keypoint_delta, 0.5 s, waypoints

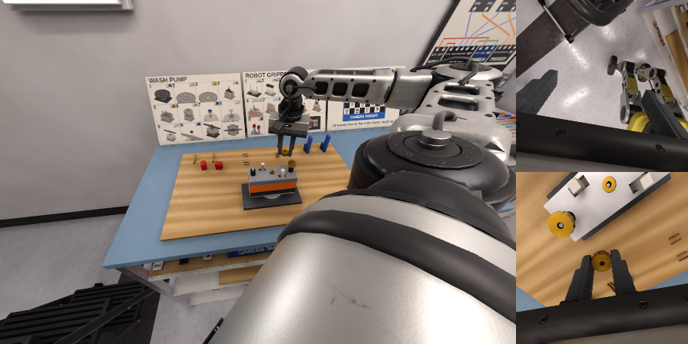R 89 349 450, 1 100 0, -97 0 25, 23. L -423 115 -207, 0 100 0, 63 0 77, 110. Base. Head -51 45. Camera 503, 0 70 71, 100 0 0

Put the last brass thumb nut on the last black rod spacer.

R441475457474500521523500477 L500500500
